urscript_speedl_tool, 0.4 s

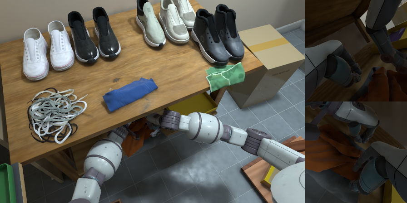R 27 1083 533, 5 99 -9, -55 10 83, 29, tips 21 33 153, 30 82 154, 6 82 154. L -87 1081 647, 14 85 51, -21 53 -82, 0, tips 21 -49 153, 31 -64 155, 6 -63 154. Base. Camera 1495, 1 83 56, 100 -1 0

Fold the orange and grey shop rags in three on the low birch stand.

speedl(in_tool([0.002, 0.000, 0.017, 0.00, 0.00, 0.00]), a=5) # right
rq_move(194) # right
set_thumb([0.000, 0.000, 0.000]) # right
set_index([0.000, 0.000, 0.000]) # right
set_middle([0.000, 0.000, 0.000]) # right
speedl(in_tool([0.000, 0.011, 0.015, 0.00, 0.00, 0.00]), a=5) # left
rq_move(255) # left
set_thumb([0.000, 0.000, 0.000]) # left
set_index([0.000, 0.000, 0.000]) # left
set_middle([0.000, 0.000, 0.000]) # left
set_base([0.000, 0.000, 0.000])
